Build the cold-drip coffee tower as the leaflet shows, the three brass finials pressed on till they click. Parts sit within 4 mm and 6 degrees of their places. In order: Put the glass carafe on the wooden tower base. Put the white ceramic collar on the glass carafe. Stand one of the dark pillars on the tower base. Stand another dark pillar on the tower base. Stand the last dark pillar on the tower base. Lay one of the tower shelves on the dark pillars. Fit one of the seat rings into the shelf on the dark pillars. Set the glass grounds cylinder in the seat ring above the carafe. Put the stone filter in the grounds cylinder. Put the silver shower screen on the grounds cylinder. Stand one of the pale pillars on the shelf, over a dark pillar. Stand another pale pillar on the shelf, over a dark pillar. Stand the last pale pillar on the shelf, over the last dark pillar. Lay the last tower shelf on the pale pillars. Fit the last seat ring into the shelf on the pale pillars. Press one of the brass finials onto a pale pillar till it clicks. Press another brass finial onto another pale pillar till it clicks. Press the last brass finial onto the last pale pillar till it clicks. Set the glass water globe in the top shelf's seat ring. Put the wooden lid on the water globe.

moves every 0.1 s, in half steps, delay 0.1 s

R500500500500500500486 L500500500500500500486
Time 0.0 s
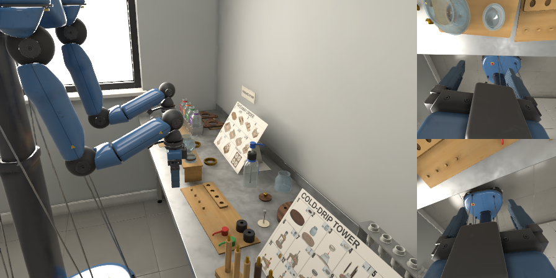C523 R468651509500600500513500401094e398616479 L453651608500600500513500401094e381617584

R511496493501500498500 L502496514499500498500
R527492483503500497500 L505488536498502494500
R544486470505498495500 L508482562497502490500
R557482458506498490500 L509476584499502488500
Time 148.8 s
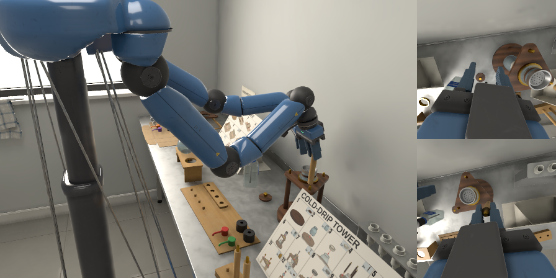C523 R593624501535593510530500404019e510610467 L599644555525597501498501400048e505588551

hold
hold
hold
hold
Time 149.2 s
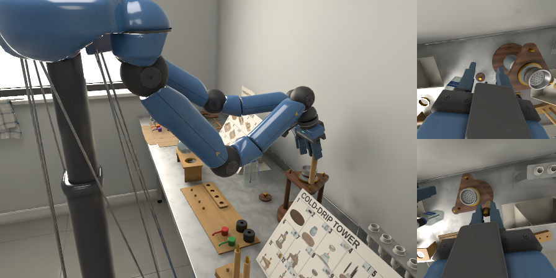C523 R593623501535593510530499404019e510610467 L599644555525597501498501400048e505588551

hold
R498500501
hold
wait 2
R498510501502500499500
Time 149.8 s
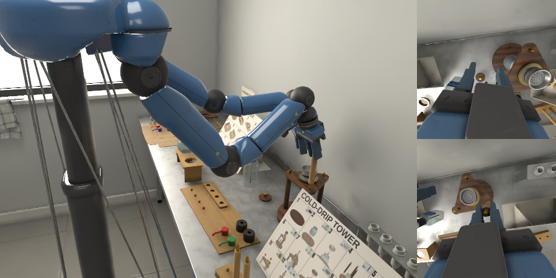C523 R593624501535593510530499404019e510610467 L599644555525597501498501400048e505588551

R498522499504500499500
R498522499
R500518500
R498518501
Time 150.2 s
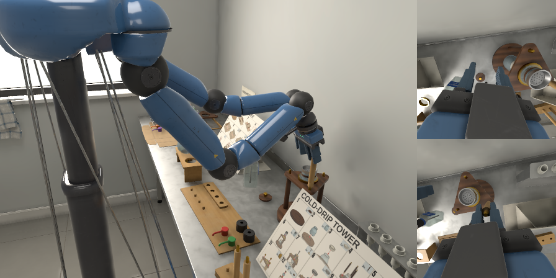C523 R593628501536593512530501404019e508612466 L599644555525597501498501400048e505588551

R498518501
R500512500
hold
hold
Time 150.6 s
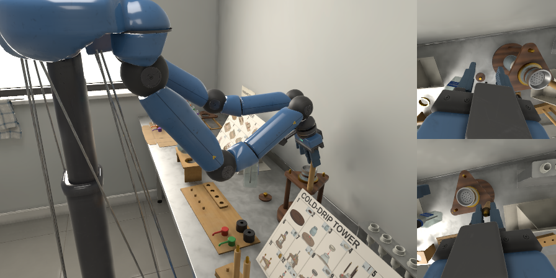C523 R593631501536593512530501404019e507613466 L599644555525597501498501400048e505588551

R500502500500500500515
hold
hold
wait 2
R500498500
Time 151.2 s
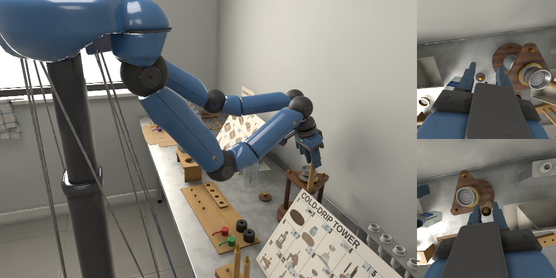C523 R593631501536593512530501404034e507613466 L599644555525597501498501400048e505588551

R498486501
R498464501
R499442496501502498500
R497426488503506497500
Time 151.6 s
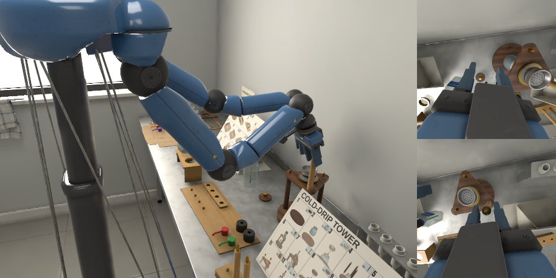C523 R593628501536593512530501404034e508612466 L599644555525597501498501400048e505588551

R484444469503512495500
R461488444503522495500
R444522428505528497500
R439532423505530497500
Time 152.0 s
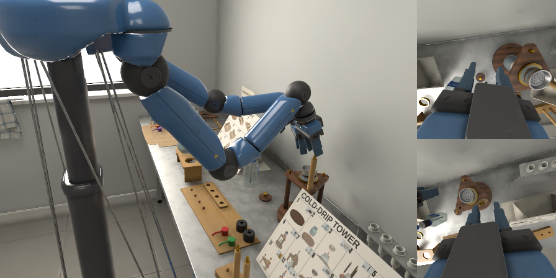C523 R589618495540591510520502402034e507613464 L599644555525597500498501400048e505588551

R437534425504530499500
R436536428502528499500
R435536432502528499500
R433532433502530501500
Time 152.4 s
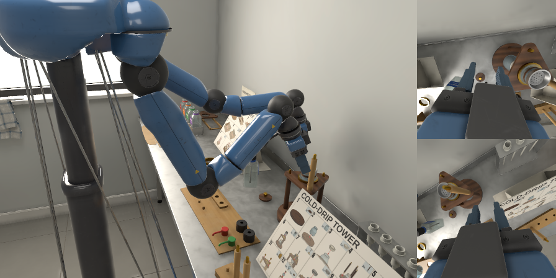C523 R575625478544590504498506400034e491623455 L599644555525597501498501400048e505588551

R429530432502532501500
R427530432502532501500
R427528432502532501500
R425528435501534502500
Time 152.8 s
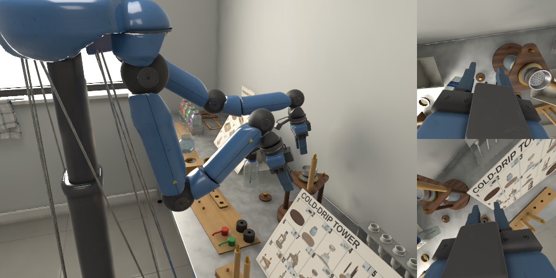C523 R559632463543590496474508404034e473629448 L599644555525597500498501400048e505588551

R424530437501534502500
R424530439501534502500
R423534441499534504500
R423540443497532505500
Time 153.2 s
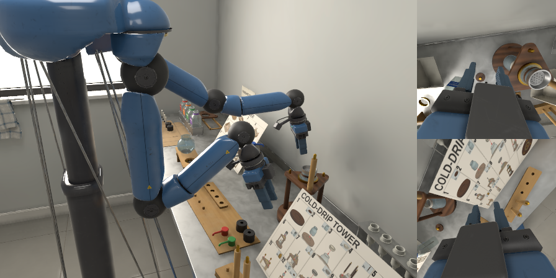C523 R542638449540591486450509414034e454630443 L599644555525597500498501400048e505588551

R427548451496526507500
R432556460496520509500
R443556469496514507500
R456548482495506505500
